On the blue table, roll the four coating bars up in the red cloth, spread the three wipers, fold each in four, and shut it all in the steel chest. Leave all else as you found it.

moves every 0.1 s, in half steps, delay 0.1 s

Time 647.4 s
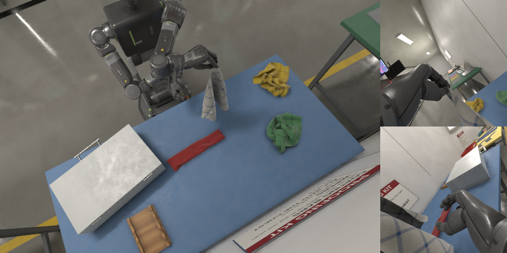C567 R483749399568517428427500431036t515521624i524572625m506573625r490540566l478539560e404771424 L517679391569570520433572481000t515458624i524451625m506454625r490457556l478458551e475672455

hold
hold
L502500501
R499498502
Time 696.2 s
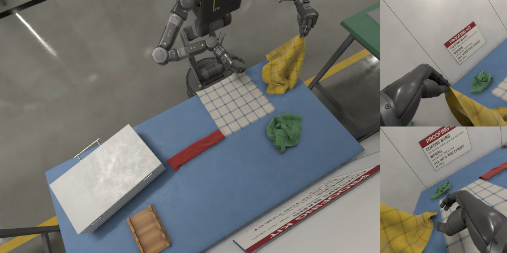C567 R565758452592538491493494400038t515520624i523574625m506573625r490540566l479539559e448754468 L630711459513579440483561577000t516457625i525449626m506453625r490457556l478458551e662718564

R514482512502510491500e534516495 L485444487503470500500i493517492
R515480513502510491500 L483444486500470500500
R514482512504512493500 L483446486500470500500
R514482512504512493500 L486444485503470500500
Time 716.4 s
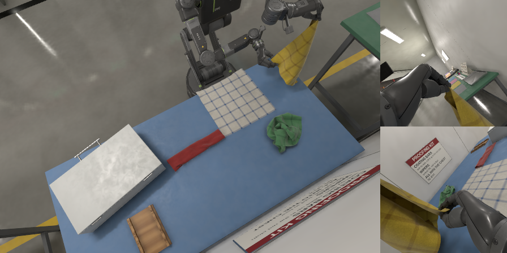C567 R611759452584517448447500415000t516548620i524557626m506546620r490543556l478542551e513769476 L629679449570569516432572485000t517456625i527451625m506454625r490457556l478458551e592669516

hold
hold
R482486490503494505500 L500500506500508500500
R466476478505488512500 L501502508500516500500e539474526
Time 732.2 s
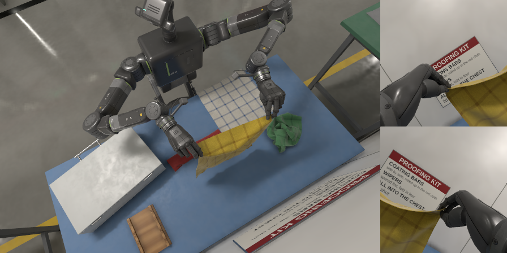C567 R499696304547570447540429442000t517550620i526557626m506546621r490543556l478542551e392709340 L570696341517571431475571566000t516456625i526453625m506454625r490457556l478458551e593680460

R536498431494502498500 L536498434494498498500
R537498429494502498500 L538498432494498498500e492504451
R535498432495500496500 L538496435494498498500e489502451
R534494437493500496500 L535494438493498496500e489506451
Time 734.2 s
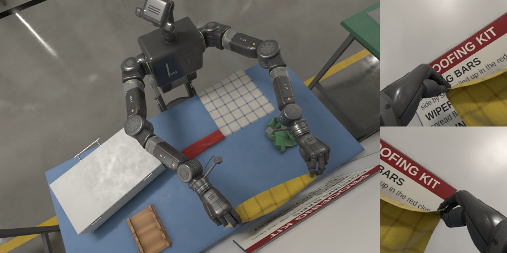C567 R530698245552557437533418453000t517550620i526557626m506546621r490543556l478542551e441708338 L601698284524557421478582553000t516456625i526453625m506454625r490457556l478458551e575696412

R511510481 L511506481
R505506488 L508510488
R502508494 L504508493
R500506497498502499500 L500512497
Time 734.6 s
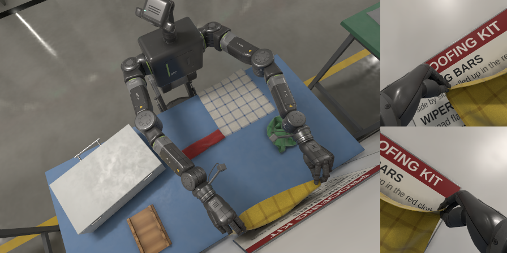C567 R533700240553556436532417454000t517550620i526557626m506546621r490543556l478542551e450705342 L604700279524556421478583552000t516456625i526453625m506454625r490457556l478458551e570700406

R499512502e518502507 L500514500
R500514503e510502504 L500514500
R498518506e503510500 L499514502
R498526509502500501500e494522495 L496518505501500498500
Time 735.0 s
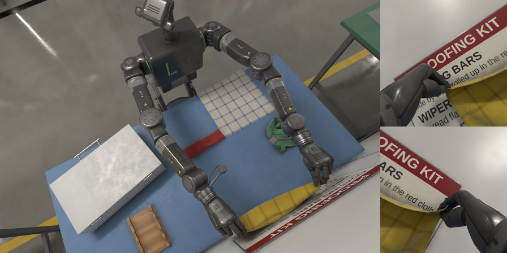C567 R533703239552556436532417454000t517550620i526557626m506546621r490543556l478542551e452705343 L604703278525556421478583552000t516456625i526453625m506454625r490457556l478458551e570703405

R498528514504498501500e482536490 L495516509
R491522519e469550481 L490520515502500501500
R483518523503502503500 L489522522503500503500
R478514526503502503500 L486520528506500502500e527488526
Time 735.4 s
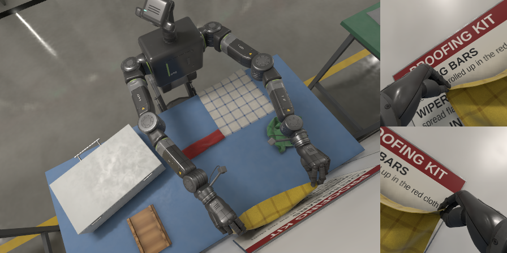C567 R533709241552558437533418452000t517550620i526557626m506546621r490543556l478542551e446714340 L603708280525557422478582553000t516456625i526453625m506454625r490457556l478458551e574705409

R480520533503500503500 L484522531506500502500
R480526536505500504500 L483524535506500502500
R481528537507500504500 L480528536507500504500
R483526535507500504500 L481526534507500504500
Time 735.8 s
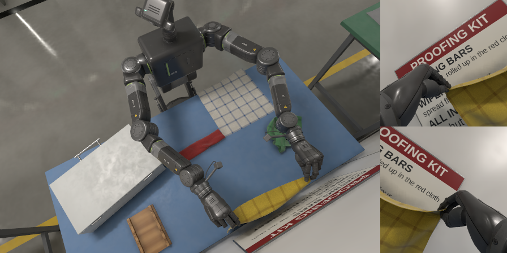C567 R529714247550561438535421450000t517550620i526557626m506546621r490543556l478542551e436723338 L600714286524561424477579556000t516456625i526453625m506454625r490457556l478458551e581703416

R483526535505498504500 L481526534506500502500
R483526535505498504500 L481526534507500501500
R483526535505500504500 L481526534509502502500
R481528534507500504500 L481526534507502504500
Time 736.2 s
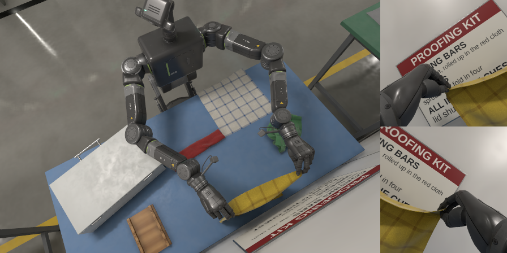C567 R525719254549564441537424447000t517550620i526557626m506546621r490543556l478542551e428729337 L597719293523565427475576560000t516456625i526453625m506454625r490457556l478458551e585703422

R480530536507500504500 L481530537507500504500e516498524
R480532536506500505500 L480532536507500504500e514500523
R481534537506500505500 L479532537507500504500e514502523
R480534538507500504500 L480536538507500504500e514506523
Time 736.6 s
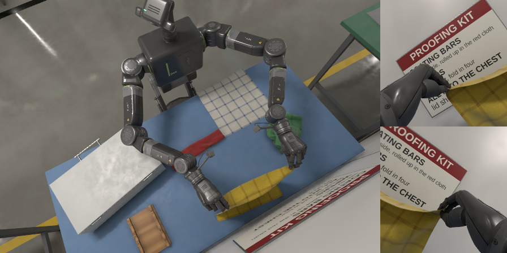C567 R521726261547568444539427444000t517550620i526557626m506546621r490543556l478542551e422734338 L593726300521569430473572564000t516456625i526453625m506454625r490457556l478458551e589704427

R480534538509500505500 L479534537509500502500e511500520
R480534538508498507500 L479534537509500502500
R480536538508498507500 L479536537509500502500
R479536537507500504500e472512505 L480536538507502504500
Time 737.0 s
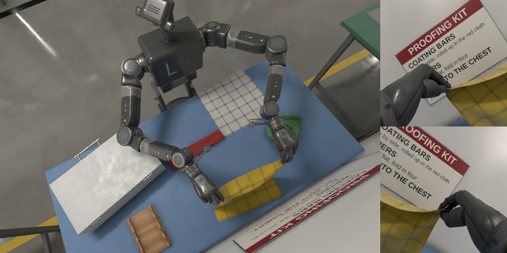C567 R517734269544573448542432440000t517550620i526557626m506546621r490543556l478542551e415738339 L589734307520573434472568567000t516456625i526453625m506454625r490457556l478458551e592705432

R481534537507500504500 L480534536507502504500
R480536536506500505500 L481534537507500504500
R480534538506500505500 L479534537509500502500
R479536537507500504500 L479536537509500502500
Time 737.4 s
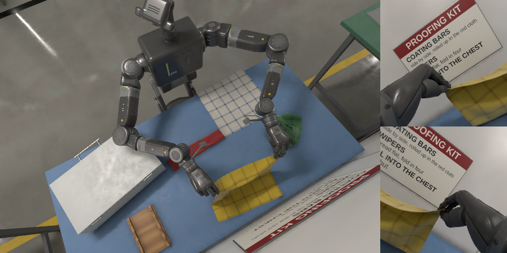C567 R513742276542577451544436437000t517550620i526557626m506546621r490543556l478542551e409741341 L585742315518577438470564571000t516456625i526453625m506453625r490457556l478458551e594707436

R481534537507500504500 L479536537507500504500e505500512
R481534534508500507500 L481534537507500504500e505502512
R481532534506500505500 L483530532507500504500
R483532532505500504500 L484532531507500504500
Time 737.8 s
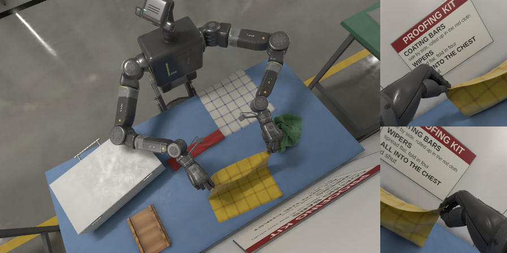C567 R509750283539580455546441434000t517550620i526557626m506546621r490543556l478542551e404744343 L581749322516580442469560574000t516456625i527452625m506453625r490457556l478458551e596708440

R484530531505500504500 L482532530506500502500
R485530529506500502500 L482530530506500502500
R484530528506500502500 L484530531506500502500
R480538530506500505500 L485530529506500502500
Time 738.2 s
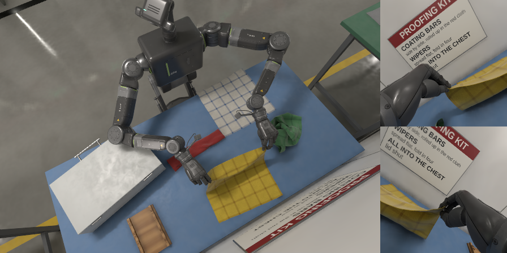C567 R507755289538582457547443432000t517550620i526557626m506546621r490543556l478542551e401747344 L578757328514583446468556576000t516456625i527452625m506453625r490457556l478458551e597710443

R493496502500500500500 L491492498500500500500 B500500500
hold
hold
hold
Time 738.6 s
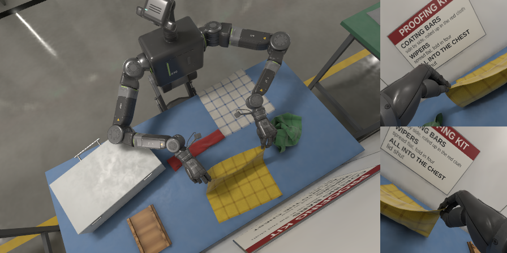C567 R507755290538582457547443432000t517550620i526557626m506546621r490543556l478542551e401747344 L578757329514583446467555577000t516456625i527452625m506453625r490457556l478458551e597711442

hold
R497498500
Re501492496
hold
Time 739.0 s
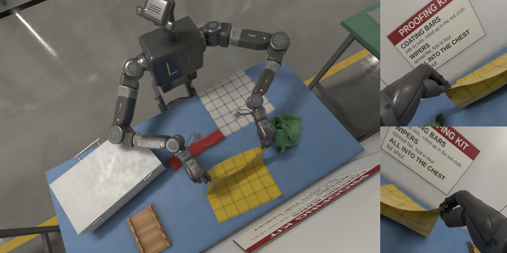C567 R507755290537582457547444432000t517550620i526557626m506546621r490543556l478542551e401746344 L578757329514583446467555577000t516456625i527452625m506453625r490457556l478458551e597711442

R497496500e497482495 L499496502
Re495486496
hold
hold
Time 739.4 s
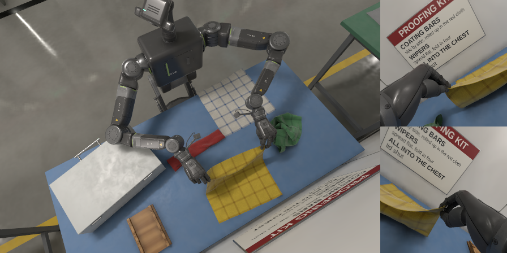C567 R506755289538582457547444432000t517550620i526557626m506546621r490543556l478542551e400744343 L577757329514583446467555577000t516456625i527452625m506453625r490457556l478458551e597711442

hold
hold
hold
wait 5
R500498503e494474492
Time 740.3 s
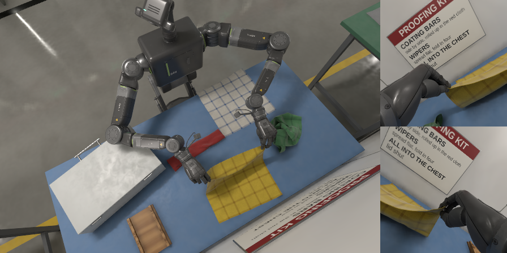C567 R506755289538582458547444432000t517550620i526557626m506546621r490543556l478542551e400744343 L577757329514583446467555577000t516456625i527452625m506453625r490457556l478458551e597711442

Re492450485
Re490440484
Re493442486
Re495442488
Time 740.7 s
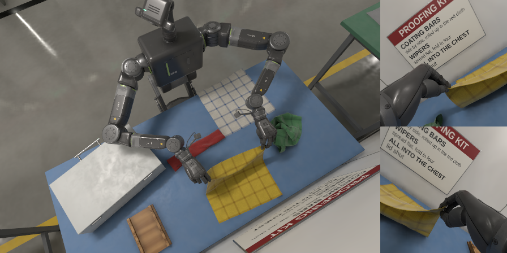C567 R507755290537582457547444432000t517550620i526557626m506546621r490543556l478542551e398733340 L577757329514583446467555577000t516456625i527452625m506453625r490457556l478458551e597711442

Re499440489
Re499444492
R499496502e504442493
Re505442494
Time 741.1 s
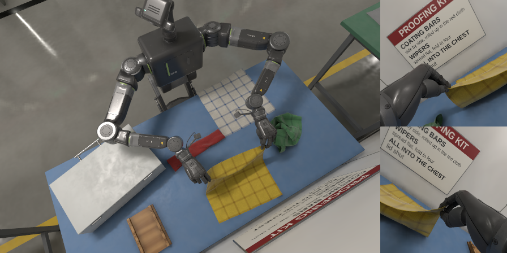C567 R507755290538582457547444432000t517550620i526557626m506546621r490543556l478542551e398722339 L577757329514583446467555577000t516456625i527452625m506453625r490457556l478458551e597711442

Re510442495
Re514442496
R499496502e511442499
Re510456501
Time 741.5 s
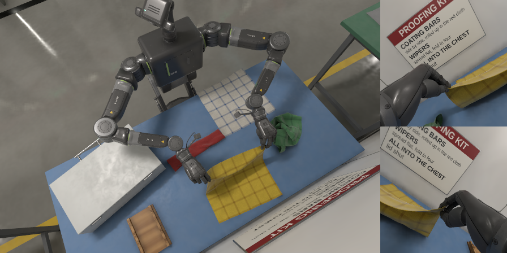C567 R506755289537582457547444432000t517550620i526557626m506546621r490543556l478542551e400710338 L577757329514583446467555577000t516456625i527452625m506453625r490457556l478458551e597711443

R499496502
hold
hold
hold
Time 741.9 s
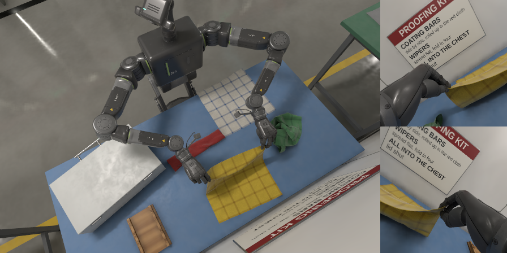C567 R506755290537583458547444432000t517550620i526557626m506546621r490543556l478542551e401707338 L577757329514583446467555577000t516456625i527452625m506453625r490457556l478458551e597710442

hold
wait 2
R494510513502500501500 L495510512
R489524525503498503500 L490522521503500500500
R485532532503498503500e492512501 L488528526504498501500
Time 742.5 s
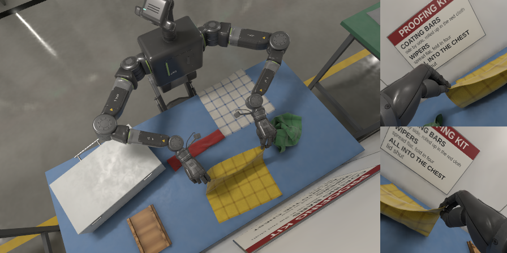C567 R506757291537583458547445431000t517551620i526557626m506546621r490543556l478542551e400708338 L577758330514583447467555577000t516456625i527452625m506453625r490457556l478458551e597712443

R485530532504498501500e490506502 L491526526504498501500
R487530534506498502500e490510502 L489528528504498501500
R488526532505498504500e487510502 L489524525504498501500
R485536532505498504500e492516501 L488532526
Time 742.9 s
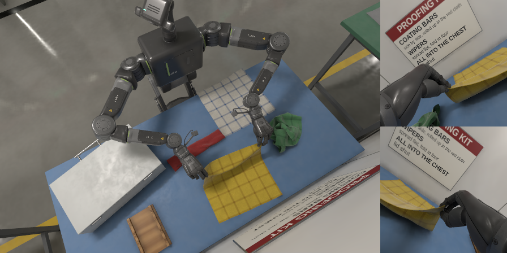C567 R503763297536585461549447431000t517551620i526557626m506546621r490543556l478542551e398710339 L575764335514585449466552578000t516456625i527452625m506453625r490457556l478458551e598714445

R487530531503498503500e490514502 L489528525504498501500
R488528529503498503500e493514502 L488528526504498501500
R488526529505498504500e493510502 L489524525504498501500
R486532528505498504500e494510500 L491530526506498502500
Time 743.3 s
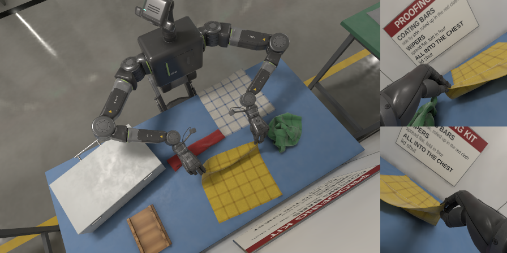C567 R500770303535587464551450430000t517551620i526557626m506546621r490543556l478542551e396713339 L572771340514586452464550579000t516456625i527452625m506453625r490457556l478458551e598717446

R488528526503498503500 L490524523
R488528526503498503500 L489526522504498501500
R488524526504498501500 L490522521
R489524525503496503500 L489524522503498503500
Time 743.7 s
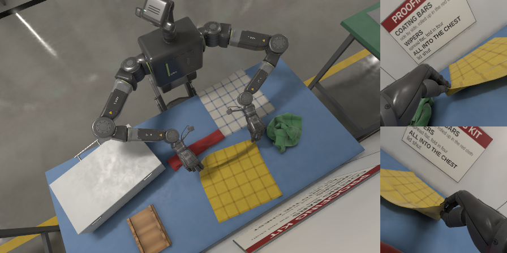C567 R498776309533588467553453429000t517551620i526557626m506546621r490543556l478542551e395716339 L571776345514588455463547580000t516456625i527452625m506453625r490457556l478458551e598719448

R489526525 L489526522503498503500e499510502
R489526525503498503500 L490524521504496501500e500506500
R490522521504498501500 L491522519e500506500
R491520519 L491520516502498501500
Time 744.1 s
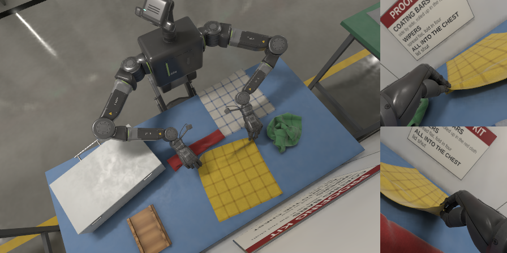C567 R496782314533589469555456429000t517551620i526557626m506546621r490543556l478542551e394718340 L569782349514589457461545580000t516456625i527452625m506453625r490457556l478458551e598721448

R493516515502498501500 L494516513502498501500
R494512513 L495514512
R495512512 L495512512
R495512512500498500500 L495510509502498501500
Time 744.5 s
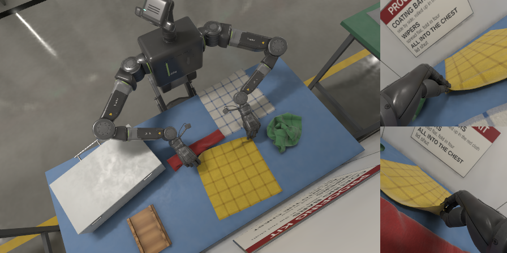C567 R495785316533590471556457430000t517551620i526557626m506546621r490543556l478542551e393720340 L568786351514590458460544580000t516456625i527452625m506453625r490457556l478458551e598723448

R496510510 L495510509
R495510512502498501500 L495510509
R495510512 L494510510
R496506507 L496506507
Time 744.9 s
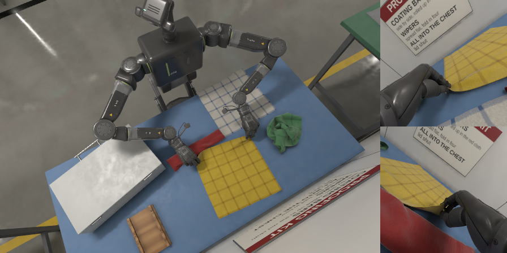C567 R494788318533590472557457430000t517551620i526557626m506546621r490543556l478542551e392722340 L567788353514590459459543580000t516456625i527452625m506453625r490457556l478458551e598725448

hold
hold
hold
Rt501513494i495485494m500497498r499500500l500500501 Lt502471486i493513494m499512492l500500501
R499496502t500503499i496492497m500503501r500499503l501499502 L500496503t500484493i495505498m500503496r500501503l501502502
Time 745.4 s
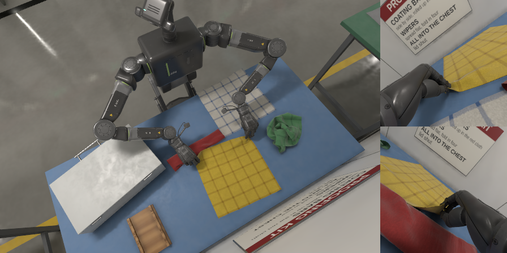C567 R494789319532590472557458430000t517551620i525557626m506546621r490543556l478542551e392722341 L566789354513590459459543580000t516455625i524451625m506453625r490457556l478458551e598725449

R500494500t499488503i498501498m500512503r500498508l501498505 Lt500504499i501493501m501491500r500501504l501502506
Rt499481504i499505499m501515504r500498506l501498507 L500494503t500511500i503489500m501485501r500502508
R500494500t499479505i499504499m501514504l500499506 Lt500513499i501487500m500484501r500501504l500501503
R499494502t498486503i500502500m501506502r500500502 L500494503t499503500i500499498m500496502l500500502
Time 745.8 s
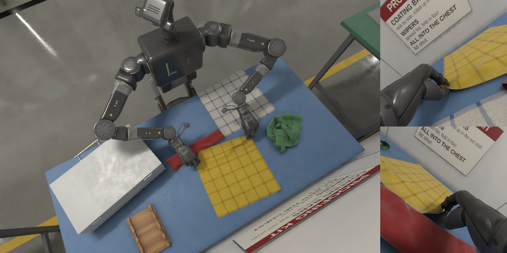C567 R494788319532590472557458430011t516535624i524561625m506560625r490540563l479539558e392722341 L567788354514590459459543580009t515465625i524440626m506440625r490459563l478460556e598725449

R493490505t499491501i500505500m500507501r500500502l500500502e497490500 L499492507t500502500i500499499m500499500r500500502l500500502
R491488508t500494500i500506500m500507500r500500502 L500490513t500505500i499496500m500496500
R488486508r500500502 L501490517t500510500i499491500m500492499r500500502
R488486508m500503500 L501490517t500508500r500500502l501500501
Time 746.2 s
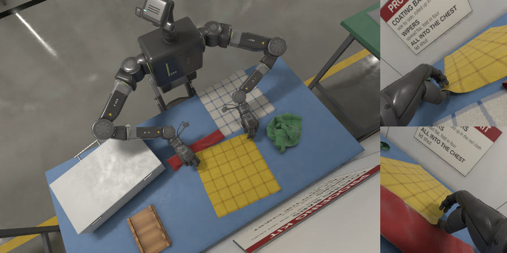C567 R492787320533590472558458430026t515526624i524567625m507567625r490540565l479539560e391720341 L567787356513590459459543580020t515471625i523436626m506435625r490459565l478460558e599725451

R488486508 L500490516i500496500e502486507
R489488509 L500490516e504488511
R489488509 L500490516l500501501
R487488509t500497500i500503500m500503500 L501492517t500502500i500498500m500498500
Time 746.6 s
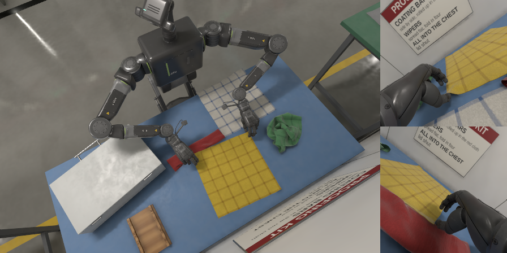C567 R490784321532590472557458430028t515525624i524568625m507568625r490540566l479539560e388719342 L567786359514590459459543580028t515475625i523432626m506432625r490460566l479461559e599723453

R488482508t500496500i500504500m500504500 L501484517t500504500i500496500m500496500
R489478506i500504500 L504478517
R491476508 L504476517
R491478508 L506478518
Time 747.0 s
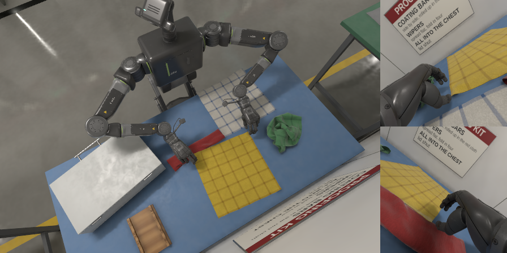C567 R488781322532590472557458430036t515522624i524572625m507572625r490540566l479539560e385717343 L568782362514590459459543580035t515478625i523428626m506428625r490460566l478461560e600721457

R491478508 L506478518
R489476506 L504476517
R489476506 L505476515
R491474508t500497500i500502500m500503500 L505474515t500502500i500498500m500498500
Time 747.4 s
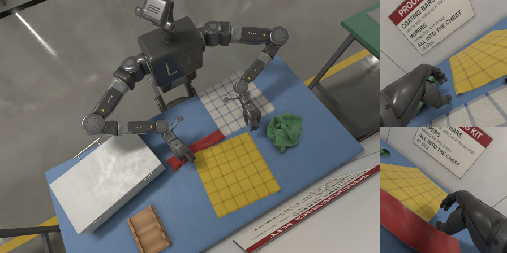C567 R486776324532590472558458430036t515521624i524572625m507572625r490540566l479539560e382715345 L569778365514590459459543580035t515478625i523428626m506428625r490460566l478461560e601719462

R499460507499502502500t500493500i500507500m500507500e500472500 L507462517503498500500t500507500i500493500m500492500
R508444507497504503500 L504450517507496498500m500493500e503468515
R513436506497506503500 L504444517508496499500e501462514
R513434506497506503500 L504444517508498499500
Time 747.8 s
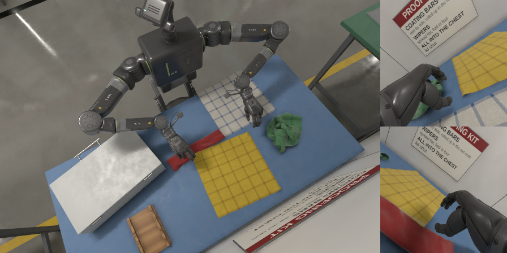C567 R487766325531590470556457429049t515515624i524579625m507579625r490540566l479539560e383709344 L570769368515591462458541581049t515485625i523421626m506421625r490460566l478461560e601714466

R513436506497506503500 L504446517508498499500
R513434506496506505500 L503442515507498498500
R512436508496506505500 L503442515507496498500
R512438508497506503500 L505446515507496498500
